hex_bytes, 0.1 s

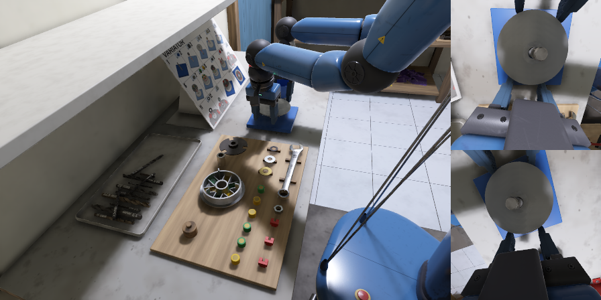R 152 492 892, -8 99 -14, -86 0 51, 50. L 86 497 778, 8 99 13, 86 0 -51, 51. Base. Camera 544, -6 62 78, 100 9 0

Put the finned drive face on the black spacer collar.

7F680183A80080080078D7F77FE836800800800769800800800
